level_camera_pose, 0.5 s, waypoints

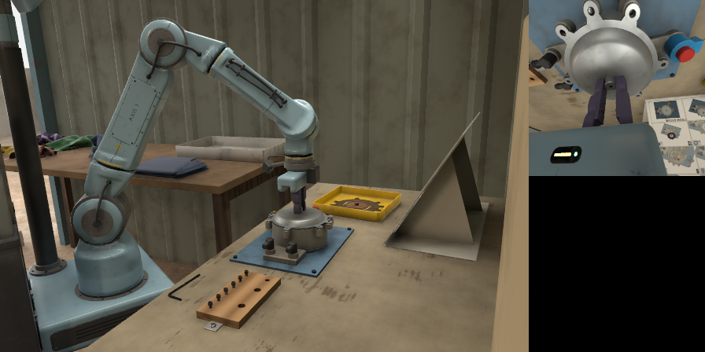R 71 308 932, 1 100 -1, 46 0 89, 15. Base. Camera 405, -1 24 97, 100 4 0
R518577483501600499546500589015 B500500500

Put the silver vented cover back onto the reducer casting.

R518577483501600499545500589000
